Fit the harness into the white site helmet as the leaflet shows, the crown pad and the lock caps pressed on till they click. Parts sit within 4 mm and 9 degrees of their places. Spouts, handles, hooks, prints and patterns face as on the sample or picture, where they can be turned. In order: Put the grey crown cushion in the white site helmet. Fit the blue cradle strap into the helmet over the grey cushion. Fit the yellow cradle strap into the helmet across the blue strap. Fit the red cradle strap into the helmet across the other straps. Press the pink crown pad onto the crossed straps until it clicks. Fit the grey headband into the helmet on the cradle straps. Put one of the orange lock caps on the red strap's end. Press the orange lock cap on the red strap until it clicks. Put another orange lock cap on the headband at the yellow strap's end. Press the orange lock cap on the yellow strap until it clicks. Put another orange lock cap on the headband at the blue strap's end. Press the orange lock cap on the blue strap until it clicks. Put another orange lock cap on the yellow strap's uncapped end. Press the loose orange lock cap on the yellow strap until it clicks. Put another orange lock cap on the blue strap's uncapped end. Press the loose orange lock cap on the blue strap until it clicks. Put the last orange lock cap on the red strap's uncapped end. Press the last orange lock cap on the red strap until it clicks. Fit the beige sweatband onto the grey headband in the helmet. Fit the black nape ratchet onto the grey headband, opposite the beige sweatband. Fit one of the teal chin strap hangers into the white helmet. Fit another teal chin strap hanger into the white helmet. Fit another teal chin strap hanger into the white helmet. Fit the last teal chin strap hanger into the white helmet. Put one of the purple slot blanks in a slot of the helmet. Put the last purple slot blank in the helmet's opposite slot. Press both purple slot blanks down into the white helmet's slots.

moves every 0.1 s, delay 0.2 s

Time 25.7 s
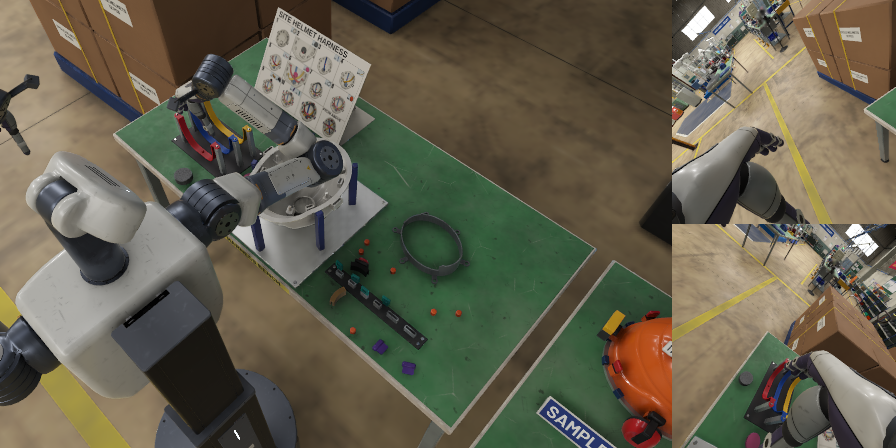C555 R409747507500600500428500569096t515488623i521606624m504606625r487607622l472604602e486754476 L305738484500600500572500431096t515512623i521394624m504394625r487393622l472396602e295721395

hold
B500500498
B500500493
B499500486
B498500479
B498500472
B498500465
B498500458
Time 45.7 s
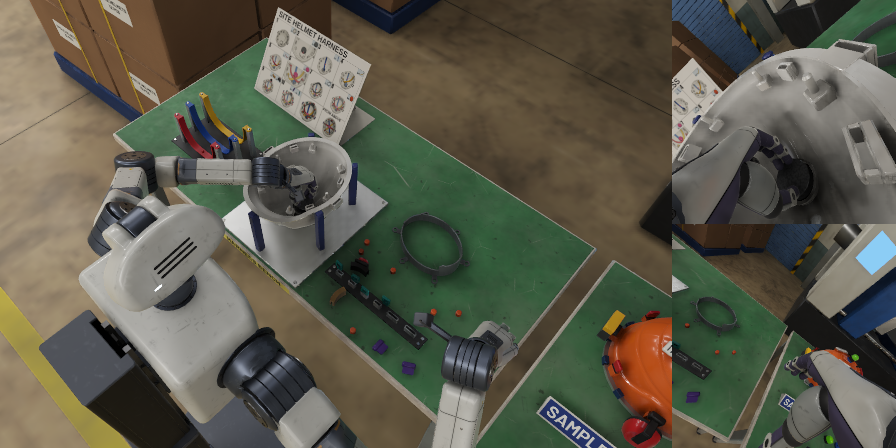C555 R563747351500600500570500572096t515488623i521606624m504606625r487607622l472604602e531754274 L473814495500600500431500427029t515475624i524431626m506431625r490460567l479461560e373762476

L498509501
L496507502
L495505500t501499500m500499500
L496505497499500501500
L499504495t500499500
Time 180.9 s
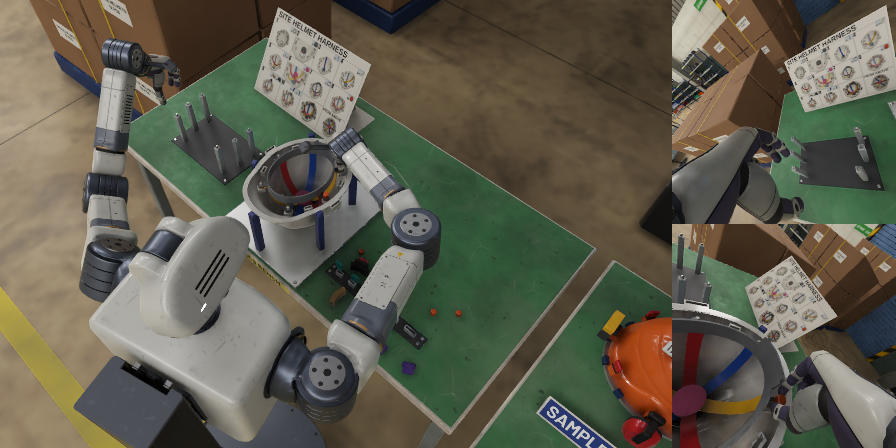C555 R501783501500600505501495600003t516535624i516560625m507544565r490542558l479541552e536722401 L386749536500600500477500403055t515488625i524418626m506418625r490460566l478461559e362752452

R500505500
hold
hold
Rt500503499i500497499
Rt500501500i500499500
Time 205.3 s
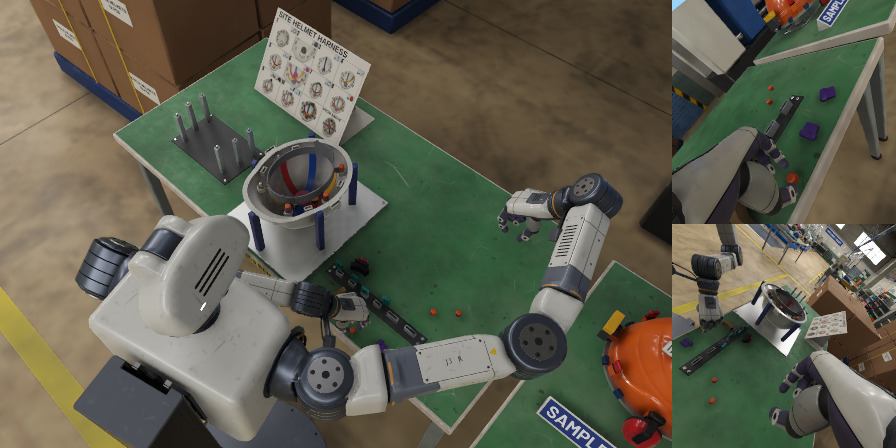C555 R595749423500600500422500562011t515528625i516565625m506544574r490541566l478539559e577713342 L508827400500600500404500472010t515471624i515434625m506456575r490460566l478461559e406790422

Lt500497500i500504500
Lt500497500
Lt500497500i500504500
Lt500501500i500501500
Lt501495498i501505498m500500499r500500499
Lt501489496i502510496m500500497r500500497l501500497
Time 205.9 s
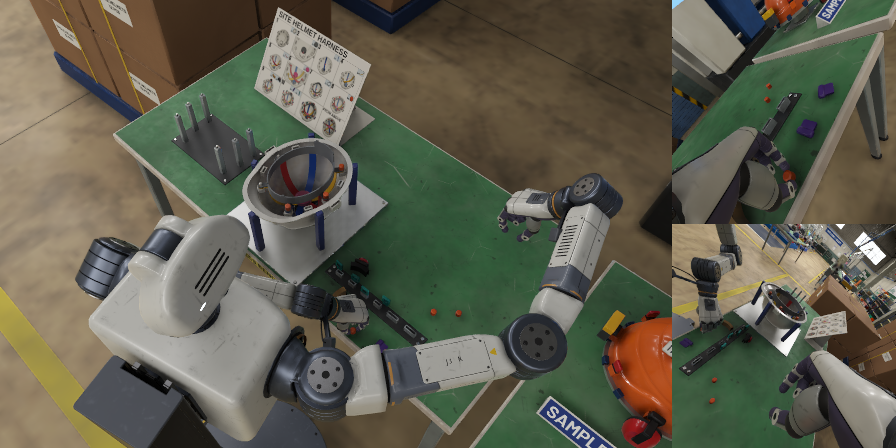C555 R595749423500600500422500562011t515528625i516565625m506544574r490541566l478539559e577713342 L508829400500600500404501472004t515467624i515439625m506456575r490460566l478461559e406790421

Lt501486496i502512496
Lm500500497r500500497
Lm500500497r500500497l501499498
Li502512496m500500497l501499498
Lm500500497r500500497l500500498
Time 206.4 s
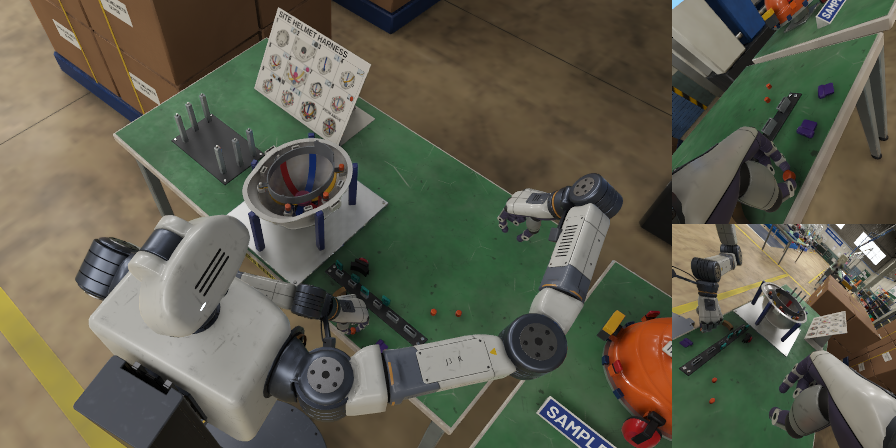C555 R595749423500600500422500562011t515528625i516565625m506544574r490541566l478539559e577713342 L508829400500600500404501472002t515465624i516440625m506456572r491460563l479461557e406790421

Lm500500497r500500497l500500498
hold
Lt502489496m500500497r499499498l500499498
hold
L500496500500499500500m500500497r499499498l500499498e502498503
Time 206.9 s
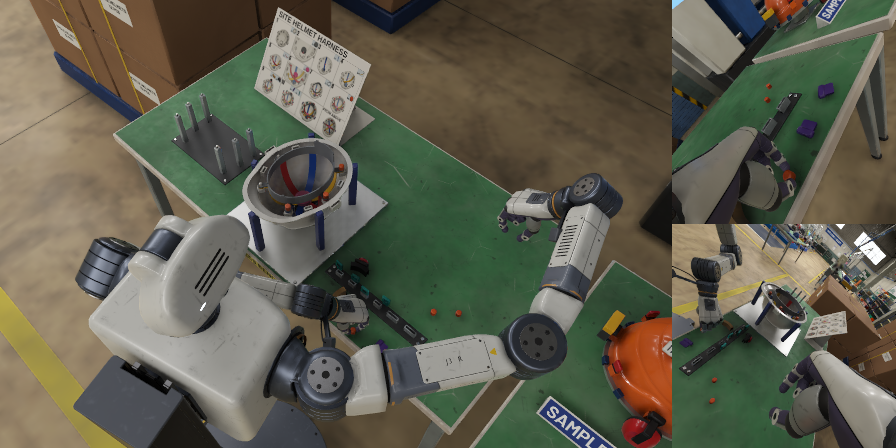C555 R595749423500600500422500562011t515528625i516565625m506544574r490541566l478539559e577713342 L508829400500600500404501472002t515465624i516440625m507456567r491460559l479460553e406790421

L499484501500497500500
L496470505500493500500
L491457514500489500500m500499499r500498499l500499499
L484453524500485500500
L478455533500484500500e494493514
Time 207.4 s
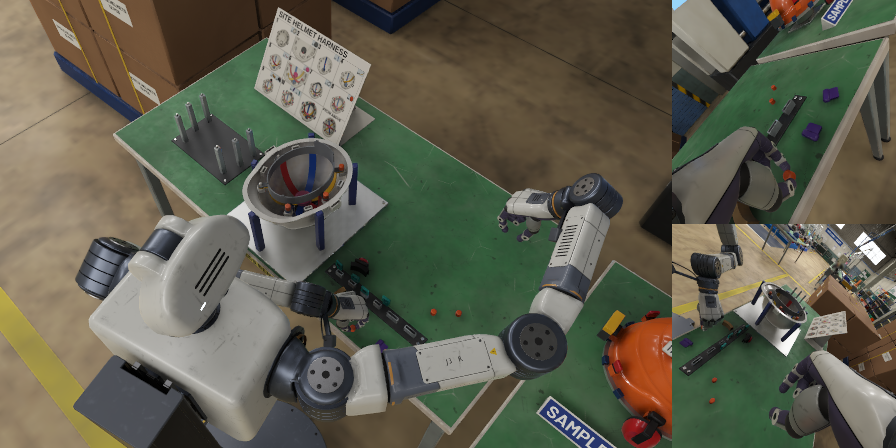C555 R595749423500600500422500562011t515528625i516565625m506544574r490541566l478539559e577713342 L507823401501600500405501468002t515465624i516440625m507456564r490459557l478459551e407789422

L474460539500483501500e490492516
L471463544500483501500e487491517
R500500500 L471467544500483501500e485491515
L470470545500483500500e484491516
L469470547500483500500e484490516
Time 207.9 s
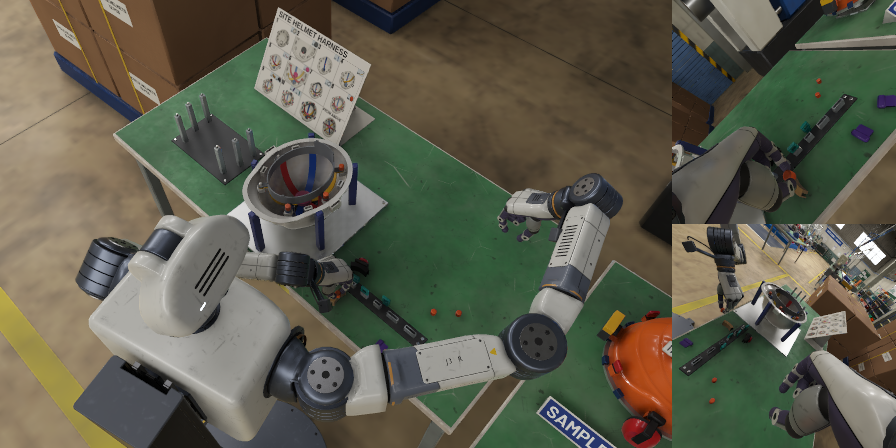C555 R595749423500600500422500562011t515528625i516565625m506544574r490541566l478539559e577713342 L496802416501600500417501444002t515465624i516440625m507455563r490457556l478458551e403786428

L469471547500483501500e485489517
L469472547500483501500
L469473546500483501500
L469472547500483500500
L469471546500483500500
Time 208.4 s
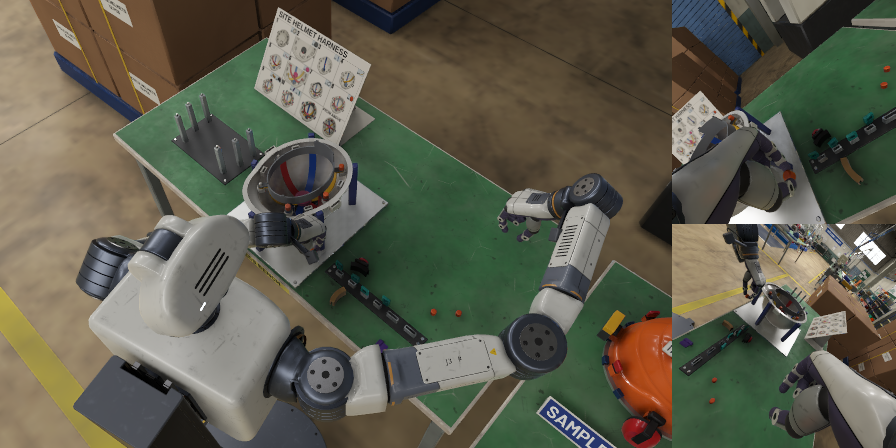C555 R595749423500600500422500562011t515528625i516565625m506544574r490541566l478539559e577713342 L481788438500600500436500423002t515465624i516440625m507455563r490457556l478458551e395781435

L469472547500483500500
L469473547500483501500
L468475548500483501500
L468477548501483501500e485482515
L468483549501484500500
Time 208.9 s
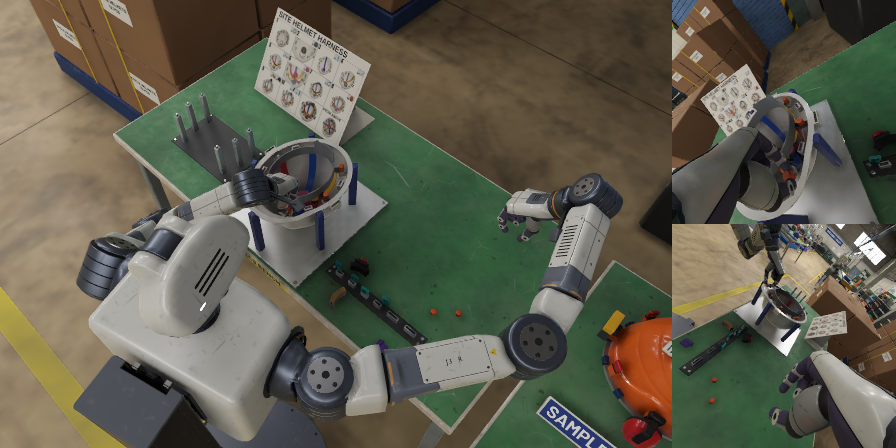C555 R595749423500600500422500562011t515528625i516565625m506544574r490541566l478539559e577713342 L465774460501600499460500408002t515465624i516440625m507455563r490457556l478458551e388775442

L470493545500485500500
L474506539500486500500
L480521529500487500500
L487531519501489500500
L494532509501491501500
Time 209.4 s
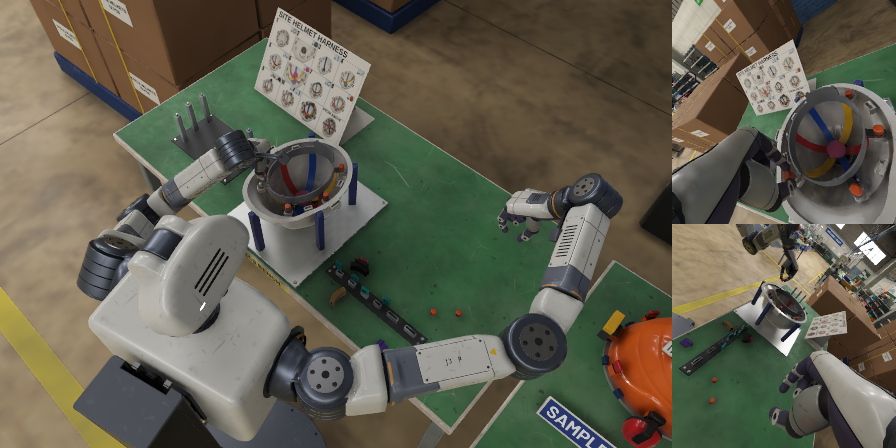C555 R594749423500600500422500562011t515528625i516565625m506544574r490541566l478539559e577713342 L450768482501600499486499401002t515465624i516440625m507455563r490457556l478458551e380769446

L498526503501494501500
L500514500500497500500
L500505500
hold
hold
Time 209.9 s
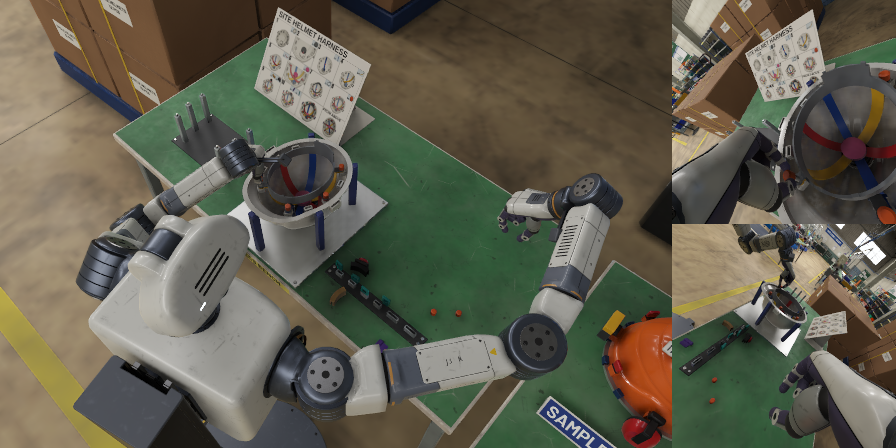C555 R595749423500600500422500562011t515528625i516565625m506544574r490541566l478539559e577713342 L446781487500600500499500400002t515465624i516440625m507455563r490457556l478458551e377773442

L500500500501500500500
L501502500503500500500
L501505499503500499500
L501506499503500499500
L500506499
L500506500
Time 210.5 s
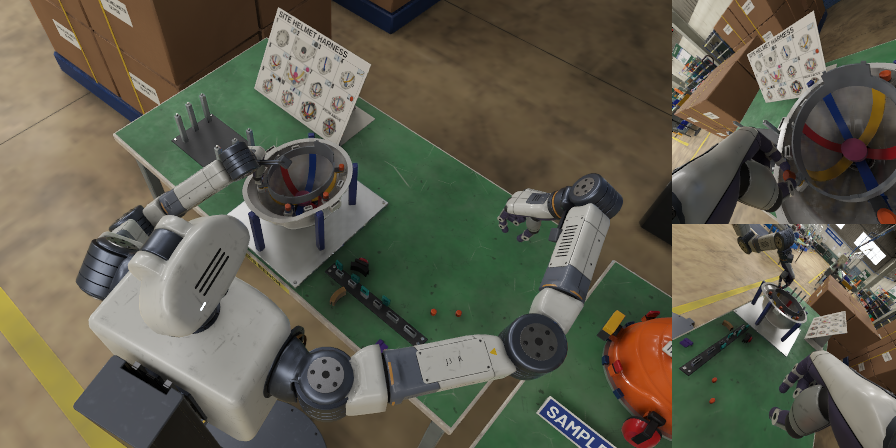C555 R595749423500600500422500562011t515528625i516565625m506544574r490541566l478539559e577713342 L447781487501600502499502400002t515465624i516440625m507455563r490457556l478458551e376774441

L501507500
hold
L500502500
hold
Lt502493498i501508497
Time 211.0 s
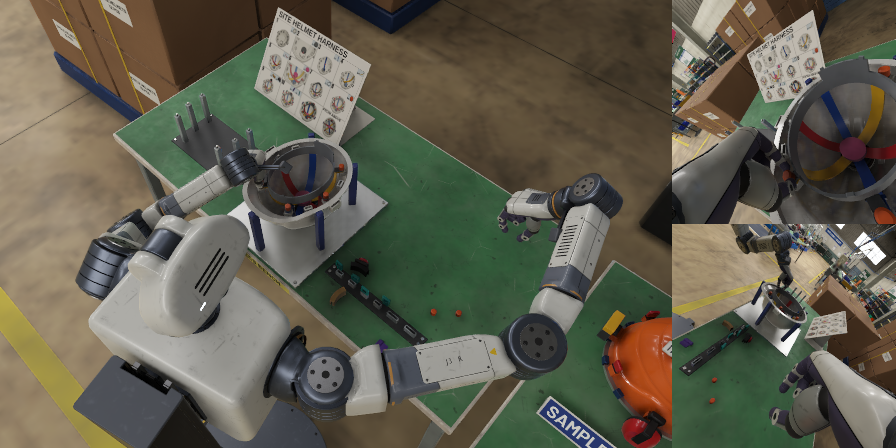C555 R595749423500600500422500562011t515528625i516565625m506544574r490541566l478539559e577713342 L447784487501600504499504400002t515465623i516440625m507455563r490457556l478458551e375775439

Lt501497500i500505499
Lt501498499i500503499
Lt499499500i500501500
Lt499501500i500498500
Lt499502500i500497500
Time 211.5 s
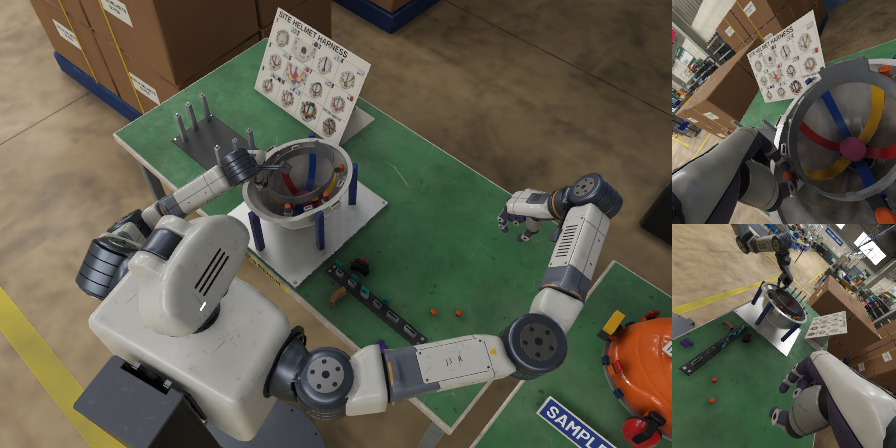C555 R595749423500600500422500562011t515528625i516565625m506544574r490541566l478539559e577713342 L447784487501600504499504400004t516466624i516440625m507455563r490457556l478458551e375775439

hold
hold
Lt500502500m500499503r500502503l500501501
Lt500502500m500502507r500502506l501502505
L500498500t500502500i500499500m500501504r500502506l500502504
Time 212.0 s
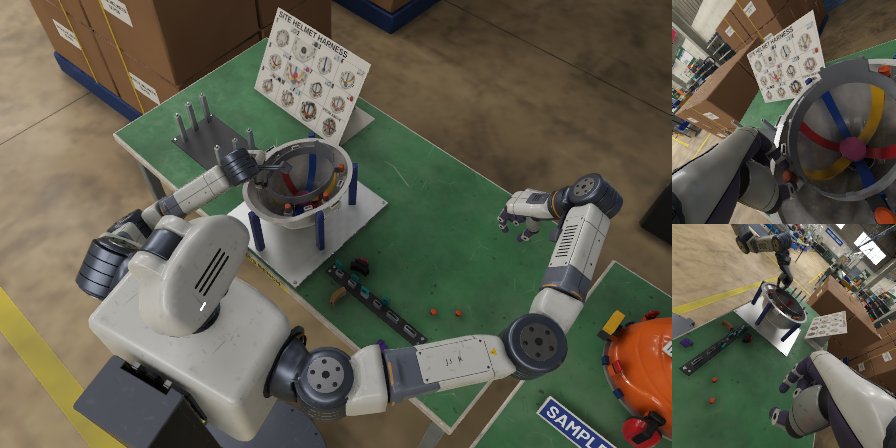C555 R595749423500600500422500562011t515528625i516565625m506544574r490541566l478539559e577713342 L447784487501600504499504400007t515468624i516436625m507455563r490457556l478458551e375775439

L500494500t500502500m500501506r500500503l501502506
L500491500499500501500m500500505r500500502
L499491501497500501500i499500500m500500505r500500502l501500504
L499494501496500501500r500500502l500500502
Lr500500502
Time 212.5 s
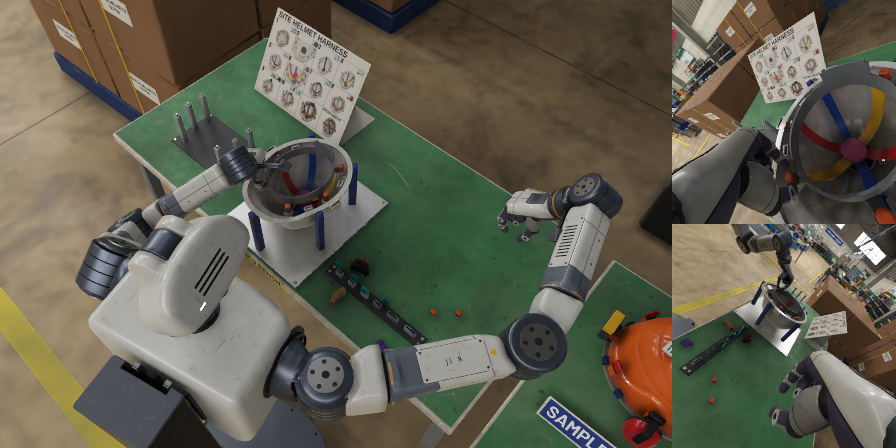C555 R595749423500600500422500562011t515528625i516565625m506544574r490541566l478539559e577713342 L447782487501600504499504400010t515471624i516435625m507457571r490459562l479461557e375774440

Lr500500502
Lm499500501r500500502
hold
Lt500497500i500504500
L500500501
Lt500497500i501505500
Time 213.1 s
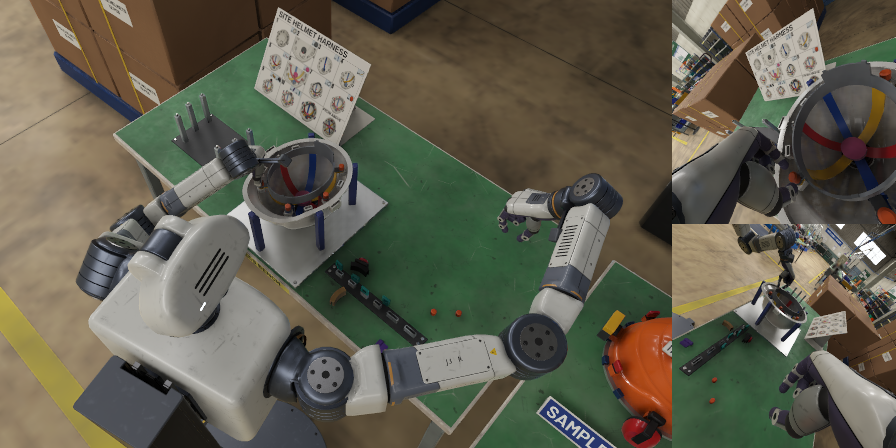C555 R595749423500600500422500562011t515528625i516565625m506544574r490541566l478539559e577713342 L446781487500600500499500400010t515471624i515435625m506457574r490460566l478461559e377774441

L500500501t500497500i501505500
Lt500497500i501505500
Li500505500
Lt500497500i500505500
L500502500t500497500i500505500
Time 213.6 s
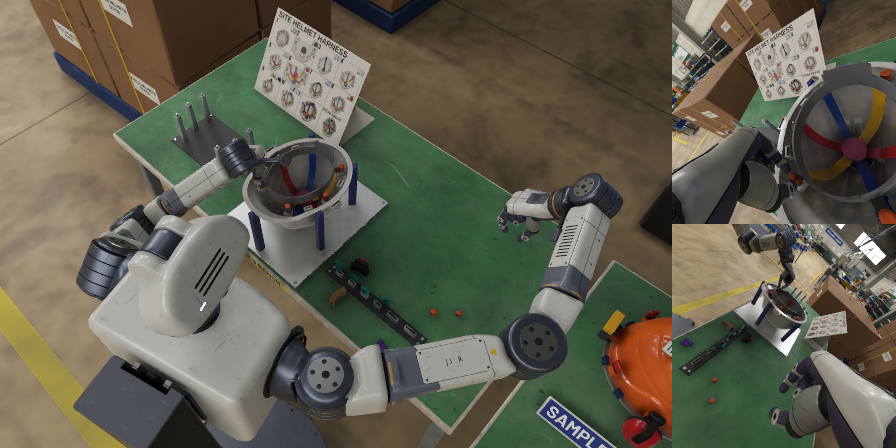C555 R595749423500600500422500562011t515528625i516565625m506544574r490541566l478539559e577713342 L446781488500600500499500400001t515466624i516443625m506456574r490460566l478461559e377773441

L500505500t500497501i501505500
L500508499t500497501
L500510499t500496500
L500513498499500501500t500498499i500502499
L500516497t500493498i501507498m500500499r500500499e494502497
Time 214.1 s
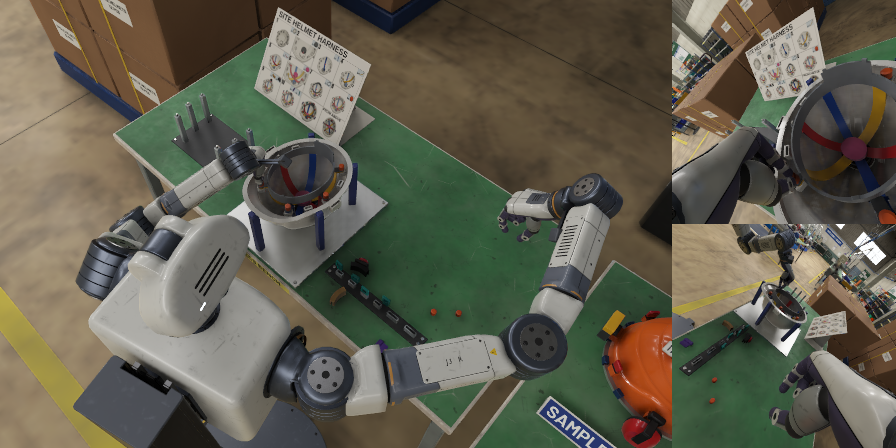C555 R595749423500600500422500562011t515528625i516565625m506544574r490541566l478539559e577713342 L446782488500600501499501400000t515463625i517449626m506456574r490460566l478461559e376774441

L500518497t500492497i501508497m501500497r500500497l501499498e494503496
L500520497
L500521497m500500497r500500497l501500497
L500520497t501491497i502510496m500500497r500500497l500500498
L500515498
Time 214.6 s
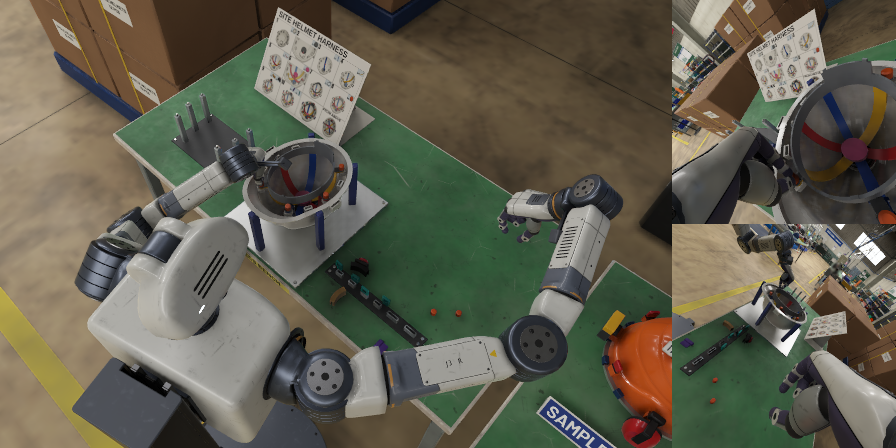C555 R594749422500600500422500562011t515528625i516565625m506544574r490541566l478539559e577713342 L446783488501600503500503400000t515462624i517449625m507456572r490460563l479460557e375774441

L500508499t501489497i502512496m500500497r500499497l500499498
L500503499t501488496i502513495m500500497l500499498
L500499500t501487496i502515495m500500497r500499498l500499498
Lt502486495i503515494m500500497r500499498l500499498
L500499500t501489496i502512495r500499498l500499498
